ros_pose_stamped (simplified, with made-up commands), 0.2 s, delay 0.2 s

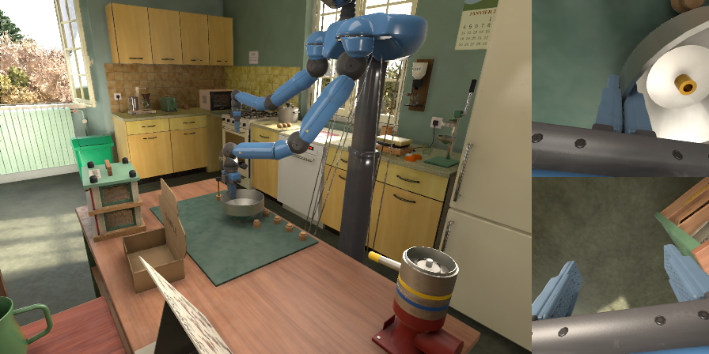R 469 -698 1055, 0 0 -100, 0 100 0, 94. L 534 20 867, -1 2 -100, -49 87 3, 6. Base. Camera 576 1397 1453, -14 -93 -34, -99 14 2
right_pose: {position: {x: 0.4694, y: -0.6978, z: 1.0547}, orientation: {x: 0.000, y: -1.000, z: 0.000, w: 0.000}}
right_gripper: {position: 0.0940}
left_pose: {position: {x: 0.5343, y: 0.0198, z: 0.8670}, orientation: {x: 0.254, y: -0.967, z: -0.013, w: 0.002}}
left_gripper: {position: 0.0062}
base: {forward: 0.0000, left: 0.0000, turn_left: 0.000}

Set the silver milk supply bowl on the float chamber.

right_pose: {position: {x: 0.4694, y: -0.6980, z: 1.0545}, orientation: {x: 0.000, y: -1.000, z: 0.000, w: 0.000}}
left_pose: {position: {x: 0.5266, y: 0.0410, z: 0.8963}, orientation: {x: 0.262, y: -0.965, z: -0.014, w: 0.004}}
left_gripper: {position: 0.0003}
